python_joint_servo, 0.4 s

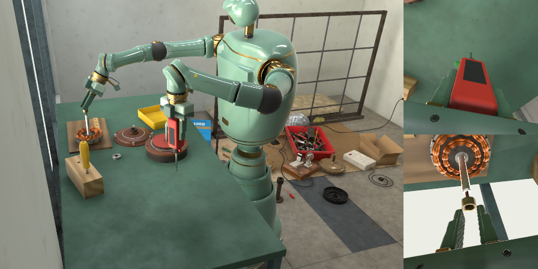R joints 93 17 -83 49 88 -73 51, 747 -161 179, 55 7 -83, -10 99 1, 21. L joints 106 52 -85 89 139 -126 106, 519 320 244, 1 0 -100, -40 92 0, 42. Torso joints 331. Base. Camera 931 1362 842, -39 -79 -47, -91 42 4
right.servo_j([1.630, 0.293, -1.441, 0.862, 1.529, -1.274, 0.884])
right.gripper.move(0.021)
left.servo_j([1.845, 0.910, -1.491, 1.560, 2.434, -2.200, 1.852])
left.gripper.move(0.042)
torso.move(0.331)
base.move(0.000, 0.000, 0.000)

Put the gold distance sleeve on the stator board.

right.servo_j([1.615, 0.295, -1.443, 0.865, 1.514, -1.257, 0.884])
right.gripper.move(0.017)
left.servo_j([1.848, 0.910, -1.492, 1.560, 2.436, -2.202, 1.854])
left.gripper.move(0.032)
